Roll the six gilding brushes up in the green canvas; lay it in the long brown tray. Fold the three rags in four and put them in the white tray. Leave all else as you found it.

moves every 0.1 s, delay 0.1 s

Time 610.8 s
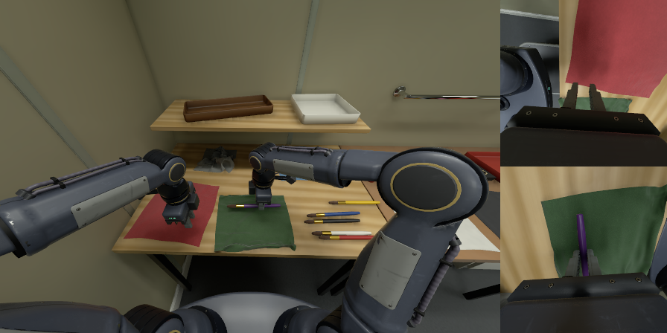C543 R510634338500600500501500400013e560544286 L452623318500600500501500600021e419540250 E500542

R499503490500501500500
R499503492
R499504493
R500504495
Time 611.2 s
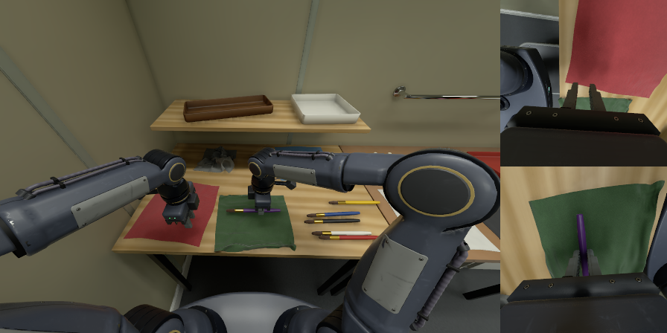C543 R509636335500600500500500400013e560543285 L452623318500600500501500600021e419540250 E500542

R500504497
R500504498
R501504499
R501503499
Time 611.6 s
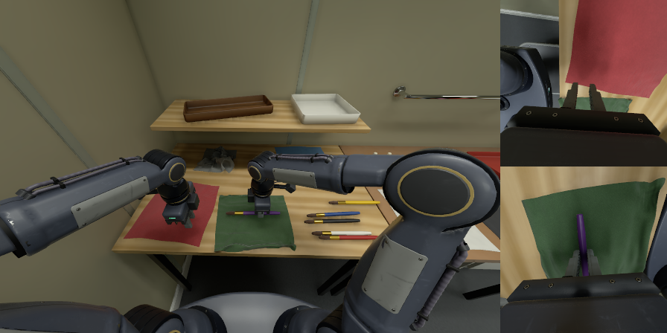C543 R509638334500600500500500400013e560544286 L452623318500600500501500600021e419540250 E500542

R500502499
R500501499
hold
hold
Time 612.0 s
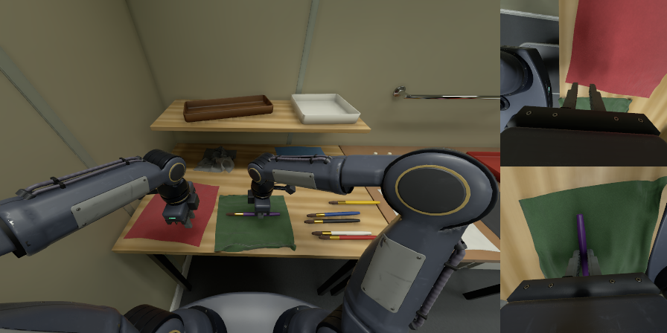C543 R509639334500600500500500400013e559544286 L452623318500600500501500600021e419540250 E500542

R500500500500500500510
R500500500500500500508
hold
hold
hold
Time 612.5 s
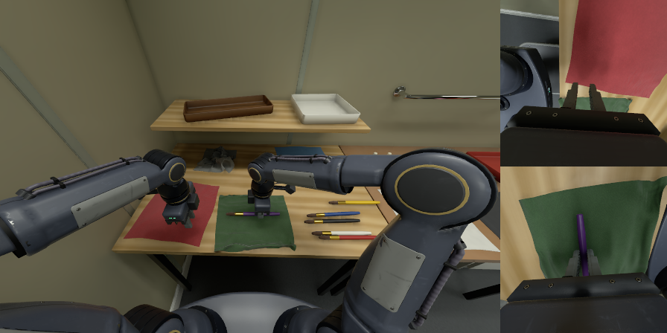C543 R509639334500600500500500400017e559544286 L452623318500600500501500600021e419540251 E500542

hold
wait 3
R501497499
R501495499
R500493499
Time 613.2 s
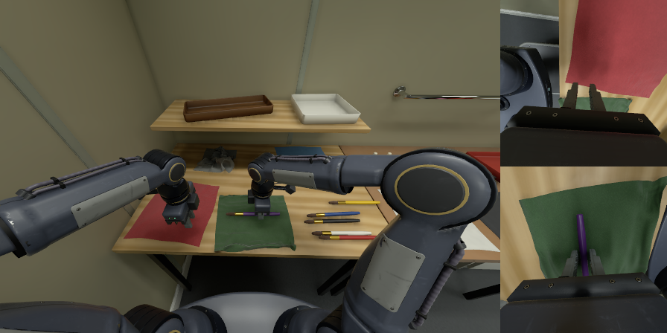C543 R509638334500600500500500400021e560544286 L452623318500600500501500600021e419540250 E500542

R500492499
R500490499
R504488500
R512486501
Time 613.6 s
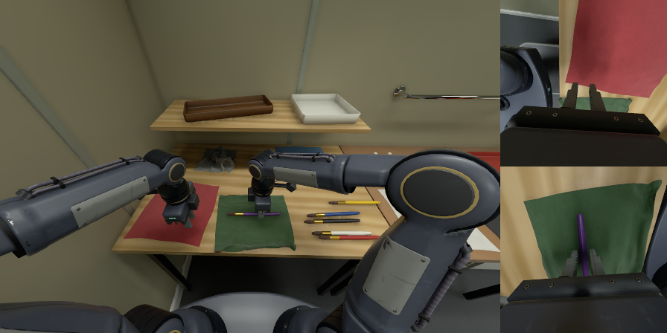C543 R509635334500600500500500400021e561543284 L452623318500600500501500600021e419540250 E500542

R521486503
R529488505
R535492506
R539496505
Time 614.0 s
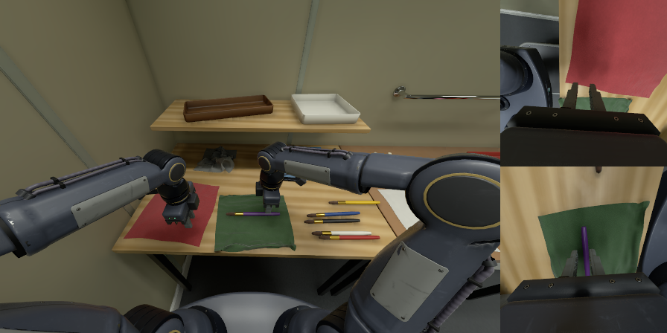C543 R516631337500600500500500400021e563544281 L449625319500600500501500600021e416542252 E500542

R543497505
R547498506
R551499506
R553499505
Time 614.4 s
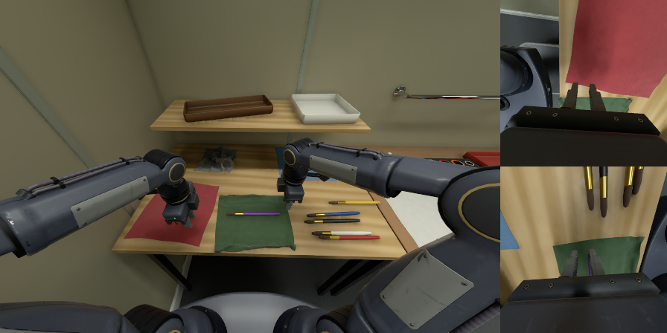C543 R538628338500600500500500400021e573542273 L453623318500600500501500600021e419540251 E500542

R556499506
R556499506
R555498506
R555499505
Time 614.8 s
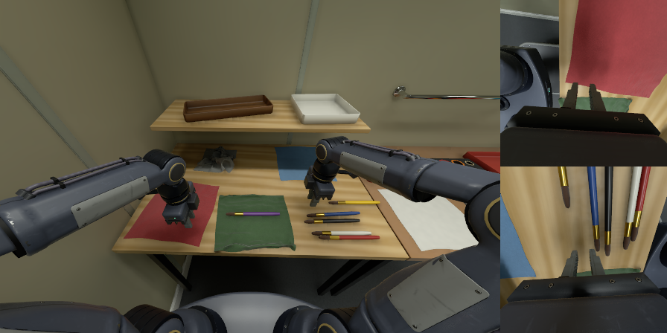C543 R562628341499600500500500400021e577542269 L452623318500600500501500600021e419540251 E500542

R553499505
R549499505
R544499504
R538499504
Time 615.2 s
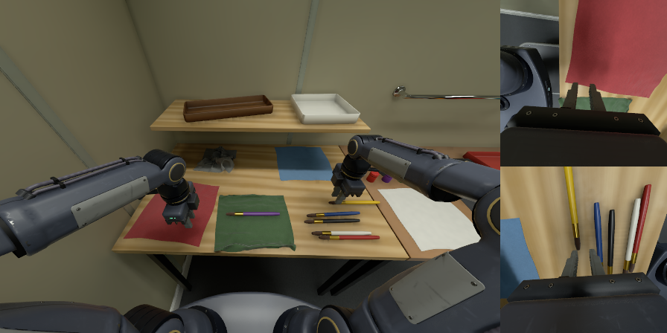C543 R584628343499600500500500400021e580543269 L452623318500600500501500600021e419540251 E500542

R533500504
R526500503
R520500502
R517501501
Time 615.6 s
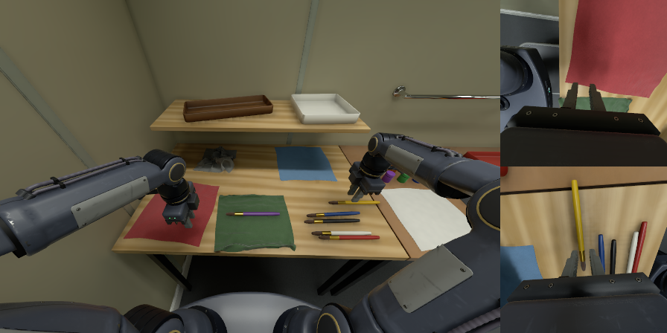C543 R597628345500600500500500400021e582545272 L452623318500600500501500600021e419540250 E500542

R514502501
R513503501
R512505501
R511506501
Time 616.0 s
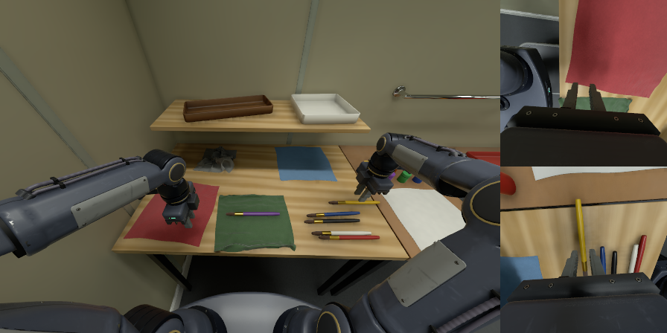C543 R603629345500600500500500400021e583546274 L452623318500600500501500600021e419540250 E500542

R509507501
R507506501
R504505501
R503505500
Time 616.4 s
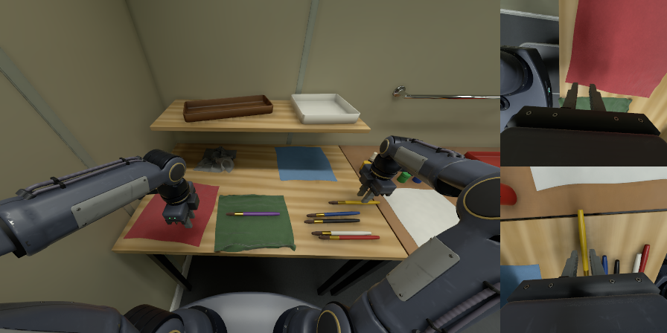C543 R607632346500600500500500400021e584547276 L452623318500600500501500600021e419540250 E500542

R501504499
R500502499
hold
hold
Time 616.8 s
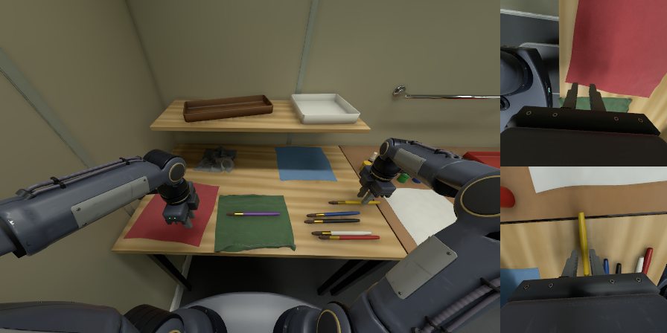C543 R607634346500600500500500400021e584547277 L452623318500600500501500600021e419540250 E500542

hold
hold
hold
R499499499
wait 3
R499500499
R499501498
R500504498
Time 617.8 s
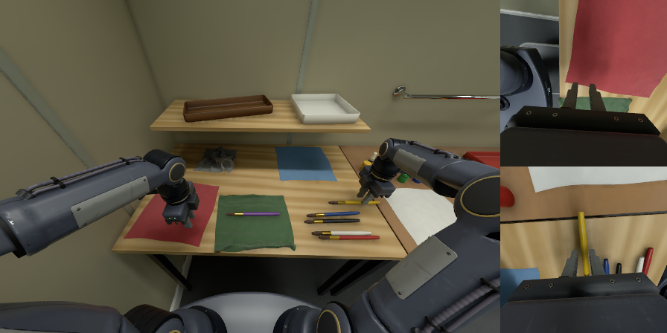C543 R607635346500600500500500400021e584547276 L452623318500600500501500600021e419540250 E500542

R500506498
R500506498
R500505499
R500505499
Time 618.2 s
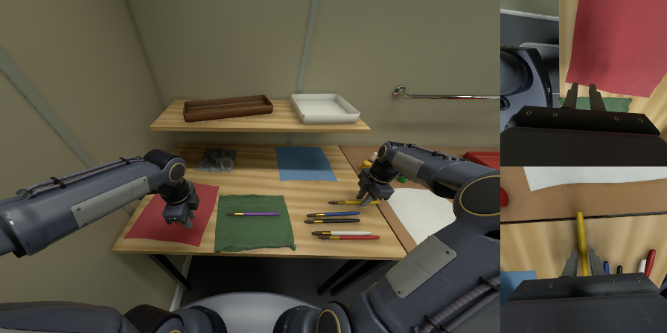C543 R607637345500600500500500400021e585548277 L452623318500600500501500600021e419540250 E500542

R499504499
R499502499
hold
R500500500
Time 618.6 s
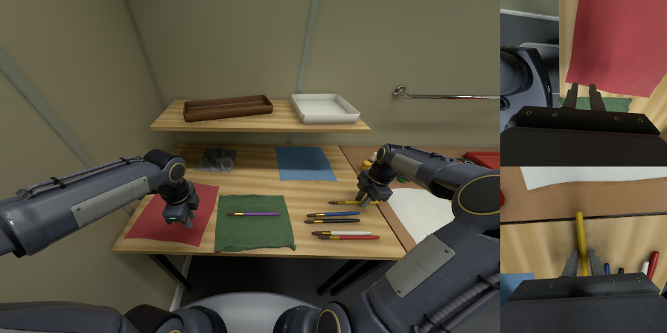C543 R607639345500600500500500400021e585548277 L452623318500600500501500600021e419540250 E500542

hold
hold
hold
R499499499500500500497
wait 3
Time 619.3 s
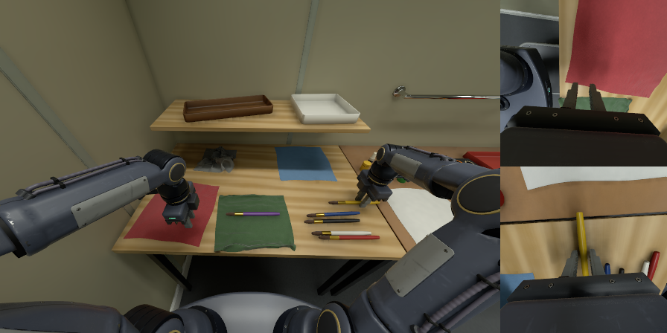C543 R607639346500600500500500400019e585548278 L452623318500600500501500600021e419540250 E500542

R500499499500500500497
hold
R500499499500500500497
hold
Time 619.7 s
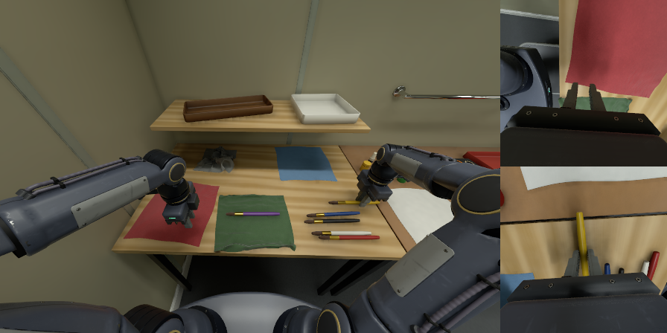C543 R607639346500600500500500400014e585548278 L452623318500600500501500600021e419540250 E500542

R500499499500500500497
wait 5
R499498499501500500496
R499497499
R499495499
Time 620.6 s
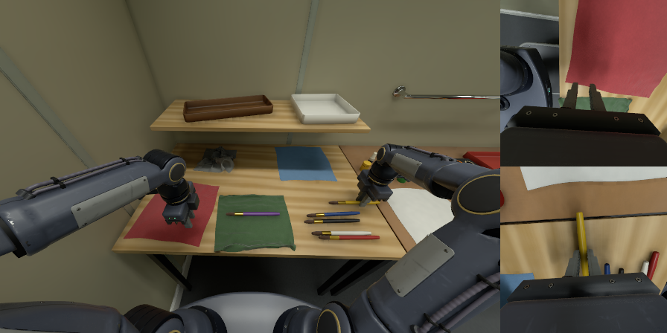C543 R607639345500600500500500400013e585548277 L452623318500600500501500600021e419540250 E500542

R499492500
R498490499500500500505
R497490498
R493488498
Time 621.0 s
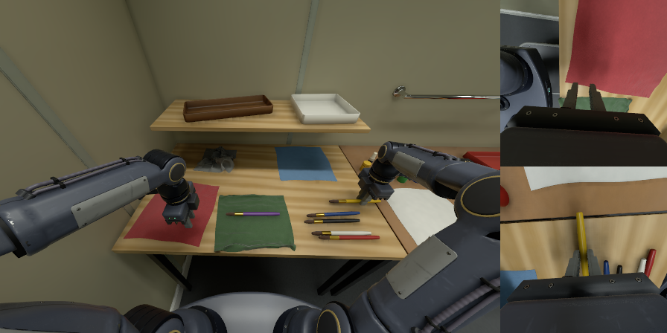C543 R607635345500600500500500400013e584547276 L452623318500600500501500600021e419540250 E500542

R488487497
R480486495
R473487494
R469491493
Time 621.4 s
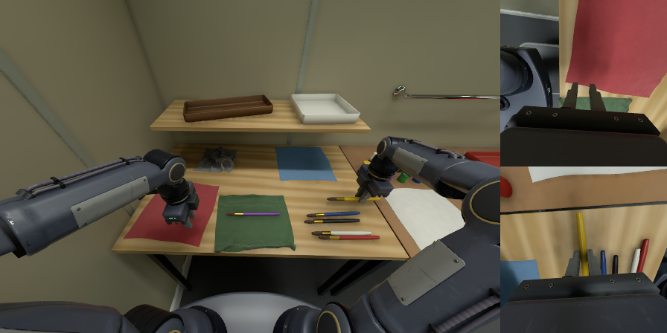C543 R600630344500600501499501400013e582545271 L452623318500600500501500600021e419540250 E500542

R466496492
R462499492
R457500491
R452499490
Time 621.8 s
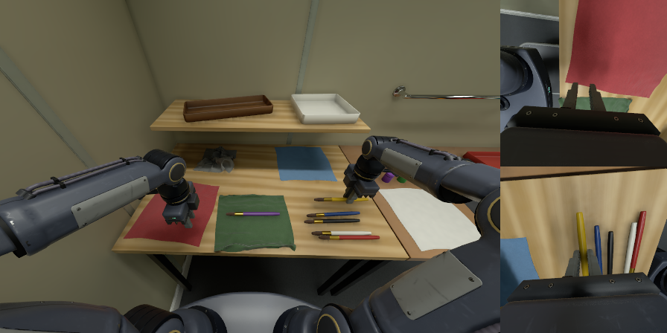C543 R587629342500600500499500400013e580543268 L452623318500600500501500600021e419540251 E500542

R451499490
R447499490
R445499489
R445499488
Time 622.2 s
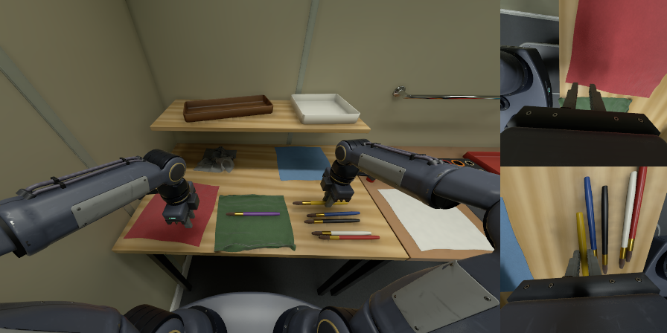C543 R563629338500600501499501400013e577541266 L452623318500600500501500600021e419540251 E500542

R446499488
R448499489
R450500490
R453500490
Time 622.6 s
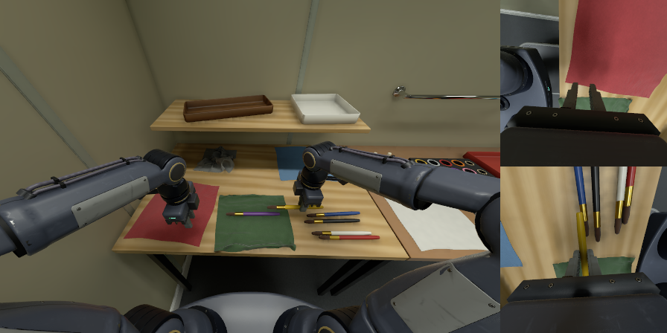C543 R540629333500600500499500400013e573541270 L452623318500600500501500600021e419540251 E500542

R459499491
R465499492
R470499493
R477500494
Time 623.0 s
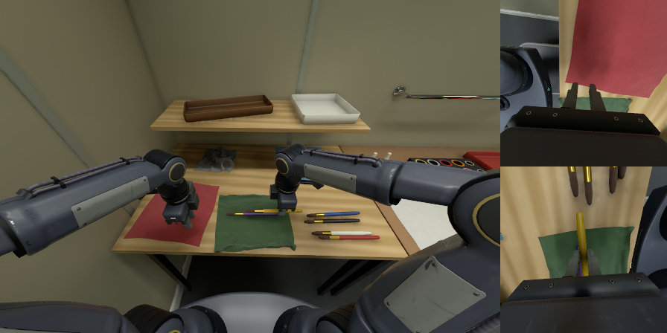C543 R524629330500600500499500400013e570541273 L452623318500600500501500600021e419540251 E500542

R482501495
R485502496
R487503496
R488505496
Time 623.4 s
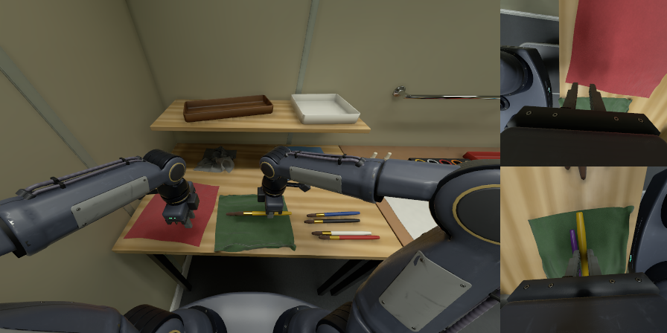C543 R515630328500600500499500400013e566541277 L452623318500600500501500600021e419540251 E500542

R489507496
R490507497
R492507497
R494506498
